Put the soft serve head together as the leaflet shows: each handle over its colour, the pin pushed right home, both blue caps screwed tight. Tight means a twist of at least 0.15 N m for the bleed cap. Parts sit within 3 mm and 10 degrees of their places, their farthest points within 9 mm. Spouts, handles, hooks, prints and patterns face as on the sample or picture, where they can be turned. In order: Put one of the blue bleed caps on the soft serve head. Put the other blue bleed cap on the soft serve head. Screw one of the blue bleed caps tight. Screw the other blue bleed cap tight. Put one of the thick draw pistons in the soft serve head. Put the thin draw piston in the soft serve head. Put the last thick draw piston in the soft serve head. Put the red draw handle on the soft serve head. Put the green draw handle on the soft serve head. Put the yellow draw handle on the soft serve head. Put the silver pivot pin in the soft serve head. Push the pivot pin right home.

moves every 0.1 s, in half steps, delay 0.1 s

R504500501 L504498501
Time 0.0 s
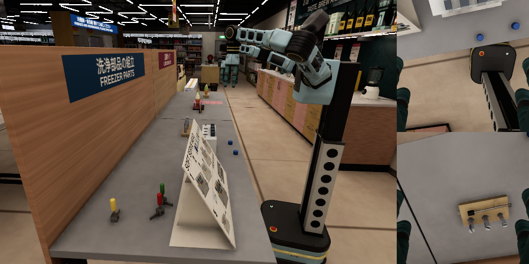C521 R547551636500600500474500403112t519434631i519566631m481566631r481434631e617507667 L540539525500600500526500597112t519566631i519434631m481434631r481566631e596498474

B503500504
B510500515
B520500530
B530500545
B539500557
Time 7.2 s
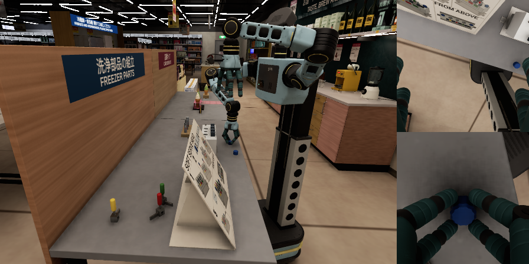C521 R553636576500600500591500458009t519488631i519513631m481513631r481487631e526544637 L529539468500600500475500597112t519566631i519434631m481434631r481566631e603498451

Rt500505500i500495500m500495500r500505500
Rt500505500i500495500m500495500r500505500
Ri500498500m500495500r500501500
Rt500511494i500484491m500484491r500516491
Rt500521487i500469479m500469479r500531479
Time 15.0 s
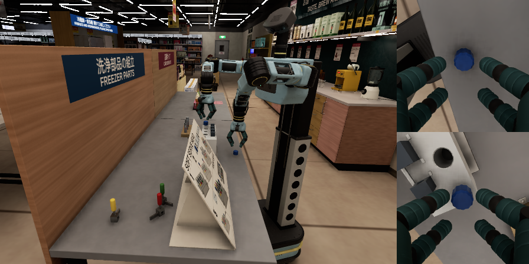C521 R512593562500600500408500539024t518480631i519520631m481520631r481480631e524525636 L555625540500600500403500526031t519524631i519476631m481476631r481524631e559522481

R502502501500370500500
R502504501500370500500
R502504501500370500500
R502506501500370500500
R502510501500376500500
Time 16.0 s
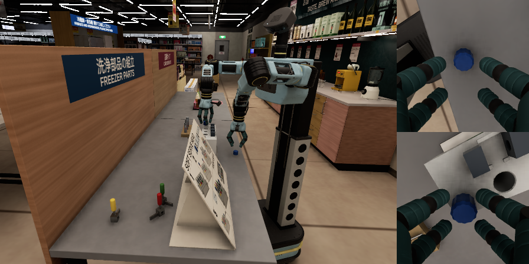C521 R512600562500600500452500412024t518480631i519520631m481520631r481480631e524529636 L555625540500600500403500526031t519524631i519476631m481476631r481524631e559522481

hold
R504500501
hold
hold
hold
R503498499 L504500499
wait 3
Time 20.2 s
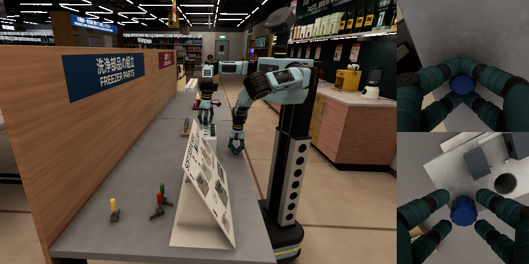C521 R512600562500600500452500412024t518480631i519520631m481520631r481480631e524529635 L555637539500600501403500525000t519504629i519494630m481495629r481505630e560536478

L483432490500458500500t500477485r500466473
Re499502497 L469406480500426500500i500535473m500534474e520448461
L454388473500402500500t500475482i500538468m500537469r500463468
L448380469499388497500t499474482
L443378465499382497500
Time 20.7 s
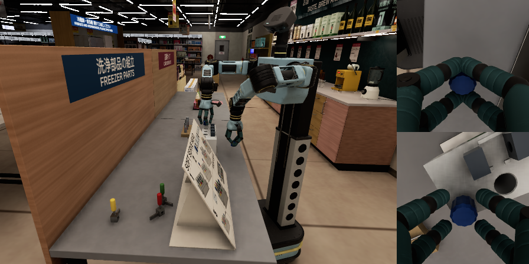C521 R512600562500600500452500412024t518480631i519520631m481520631r481480631e524529635 L549620536499600501402499482000t519503629i519494630m481495629r481505630e563528472

L441378464499380497500
L434382459500380500500e530450475
L426388457500380500500e528450480
L416406449500380500500e521460488
L403428444501380498500e509474499
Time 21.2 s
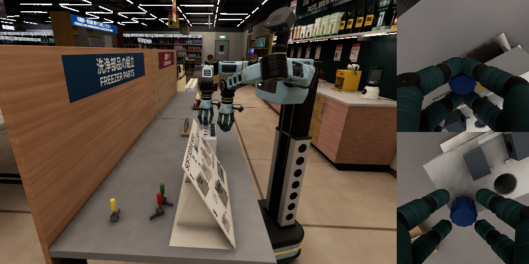C521 R512600562500600500452500412024t518480631i519520631m481520631r481480631e524529636 L535596527500600501450500414000t519503629i519494630m481495629r481505630e570517464

L393462438501382498500
R502500501 L388496434500382500500
L402528442498398499500
L430552458497422501500
L460552475497452501500
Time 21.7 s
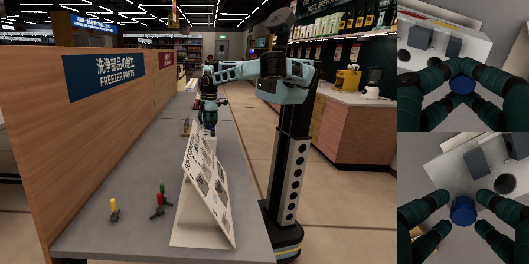C521 R512600561500600500452500412024t518480631i519520631m481520631r481480631e524529636 L513592515501600501529501404000t519503629i519494630m481495629r481505630e570515466

L484536490
L497516497499492502500
hold
hold
L502500501499500502500
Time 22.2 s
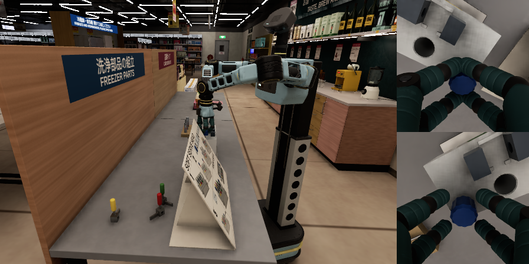C521 R513600562500600500452500412024t518480631i519520631m481520631r481480631e524529636 L510598512501600501543500410000t519503629i519494630m481495629r481505630e567519467

hold
hold
R502498501500498500500t500505500i500495500m500495500r500505500
R502498501499492502500 L504500501500494500500
R503498499499486502500i500495500m500495500 L501502503500490500500
R503498499499484502500t500505498i500493498m500493498r500508497 L501506503500486500500
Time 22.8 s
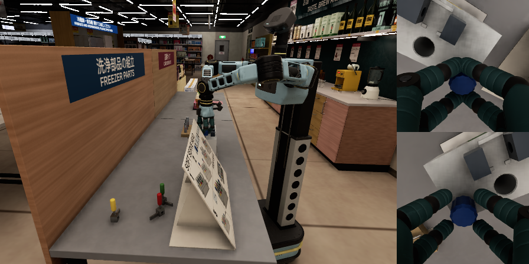C521 R512600562500600500454500411018t518483631i519517631m481517631r481483631e524529636 L510598512500600500544500410000t519503629i519494630m481495629r481505630e567519467

R503500499500482500500t500501500i500499500m500499500r500501500 L501508503499486502500
R502500501500482500500 L502510501499488502500
R502500501500482500500 L502508501
R502498501500486500500 L502508501
R502498501500490500500
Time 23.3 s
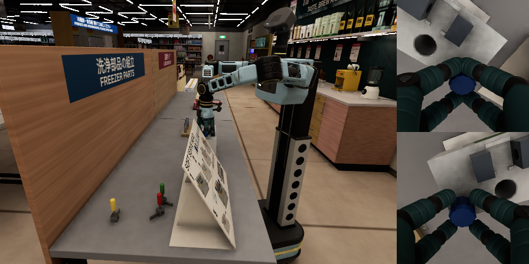C521 R512600561500600500465500406013t518485631i519514631m481514631r481486631e524529636 L509600513500600500552500414000t519503629i519494630m481495629r481505630e567520468

R502498501500494500500
L504500501
hold
hold
R502500501500506500500t500505500i500495500m500496500r500505500 L504500501500512500500t500477485i500535473m500534474r500465473
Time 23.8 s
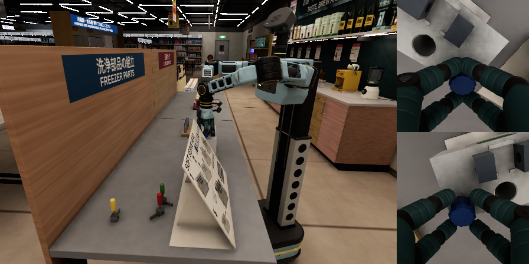C521 R512600561500600500470500405013t518485631i519515631m481515631r481486631e524529636 L509600513499600500552500415000t519503629i519494630m481495629r481505630e567520468

R502500501500514500500 L504498501500530500500t500479487i500532476m500531477r500468476
R504498501500524500500t500505500m500495500r500505500 L504500501500570500500t500477485i500536472m500534473r500465472
R504498501500536500500t500506500i500495500m500495500r500505500 L504500501500608500500t499475482i500538468m500537469r500463468
R504498501500570500500t500501500i500495500m500495500r500506500e499498497 L504500501498636499500
R502500501500608500500i500495500m500495500 L504500501498648499500
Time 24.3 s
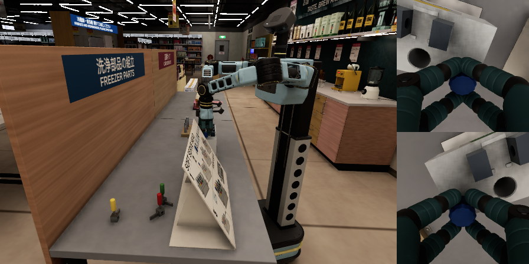C521 R512600561500600500455500411001t518492632i519509631m481510631r481491632e524529636 L509601513499600500512500401000t519503629i519494630m481496629r481505630e567521467

R502500501500634500500t500502499i500499499m500499499r500502499 L504498501498652499500
R504500501500646500500t500514494i500484491m500483491r500517490 L504500501500654500500e497504503
R504498501499650502500t500525486i500470479m500469478r500532477 L504500501500654500500
R502498501499650502500t500529480i500462467m500461467r500539466 L504498501500654500500
R502498501497650501500i500462468m500462468e499498497 L504498501500654500500
